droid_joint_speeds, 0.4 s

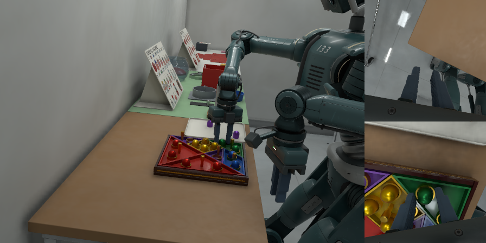R joints 92 32 -112 116 -98 70 -27, 364 -99 44, 0 0 -100, -92 -39 0, 33. L joints 105 108 -109 138 -96 90 -136, 244 395 121, 0 0 -100, 24 -97 0, 20. Torso joints 382. Base. Camera 401 1148 517, 8 -94 -32, -99 -11 8

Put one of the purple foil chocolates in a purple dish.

[0.20, 0.39, 0.07, 0.34, 0.14, 0.15, -0.11, 0.70, 0.00, 0.00, 0.00, 0.00, 0.00, 0.00, 0.01, 0.82, 0.000, 0.000, 0.000, 0.000]
